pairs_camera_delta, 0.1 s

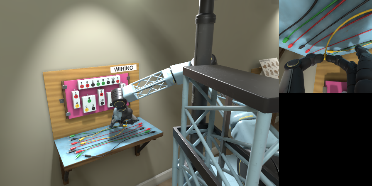R -87 197 1237, 9 61 79, -99 -2 13, 4, tips 0 -17 159, 30 100 174, 0 11 160, -30 96 176. Base. Camera 1342, -1 -96 -29

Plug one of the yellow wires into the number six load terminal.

position x=-16 y=-8 z=-14 rotation rx=+0.8 ry=-4.6 rz=-7.7 grip=-4 thumb thumb_x=+0 thumb_y=+10 thumb_z=-5 index index_x=+0 index_y=-4 index_z=+2 middle middle_x=+0 middle_y=-14 middle_z=-8 ring ring_x=+0 ring_y=-1 ring_z=+0 | base forward=+0 left=+0 turn_left=+0.0
